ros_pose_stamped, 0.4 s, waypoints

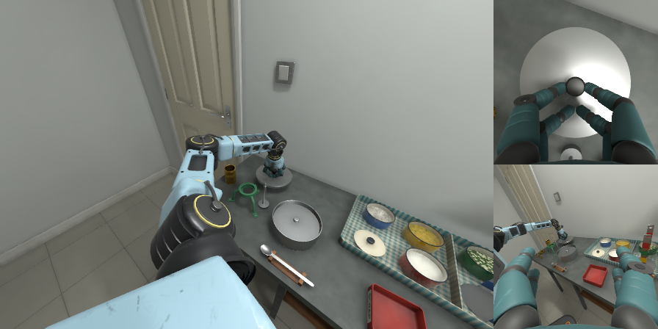R 360 -198 1148, 34 93 -15, 89 -37 -26, 112, tips 19 -66 131, 19 66 131, -19 66 131, -19 -66 131. L 469 614 874, 20 21 -96, 73 -68 0, 22, tips 18 18 131, 19 -20 131, -19 -9 127, -19 8 127. Base. Head 66 36. Camera 88 81 1399, 32 74 -59, 92 -40 0
right_pose: {position: {x: 0.3600, y: -0.1976, z: 1.1479}, orientation: {x: -0.674, y: -0.346, z: -0.482, w: 0.441}}
right_gripper: {position: 0.1117}
right_thumb: {thumb_x: 0.0186, thumb_y: -0.0659, thumb_z: 0.1311}
right_index: {index_x: 0.0186, index_y: 0.0657, index_z: 0.1312}
right_middle: {middle_x: -0.0186, middle_y: 0.0657, middle_z: 0.1312}
right_ring: {ring_x: -0.0186, ring_y: -0.0657, ring_z: 0.1312}
left_pose: {position: {x: 0.4689, y: 0.6145, z: 0.8744}, orientation: {x: -0.906, y: -0.397, z: -0.135, w: 0.059}}
left_gripper: {position: 0.0222}
left_thumb: {thumb_x: 0.0185, thumb_y: 0.0184, thumb_z: 0.1310}
left_index: {index_x: 0.0186, index_y: -0.0200, index_z: 0.1309}
left_middle: {middle_x: -0.0186, middle_y: -0.0090, middle_z: 0.1275}
left_ring: {ring_x: -0.0186, ring_y: 0.0081, ring_z: 0.1272}
base: {forward: 0.0000, left: 0.0000, turn_left: 0.000}
head: {pan: 1.157, tilt: 0.632}

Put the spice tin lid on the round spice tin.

right_pose: {position: {x: 0.3600, y: -0.1975, z: 1.1479}, orientation: {x: -0.673, y: -0.347, z: -0.482, w: 0.441}}
left_pose: {position: {x: 0.4735, y: 0.5262, z: 0.9052}, orientation: {x: -0.945, y: -0.291, z: -0.141, w: 0.044}}
left_gripper: {position: 0.0065}
left_thumb: {thumb_x: 0.0185, thumb_y: 0.0053, thumb_z: 0.1259}
left_index: {index_x: 0.0186, index_y: 0.0012, index_z: 0.1229}
left_middle: {middle_x: -0.0186, middle_y: -0.0015, middle_z: 0.1238}
left_ring: {ring_x: -0.0186, ring_y: 0.0006, ring_z: 0.1237}
head: {pan: 1.156, tilt: 0.632}
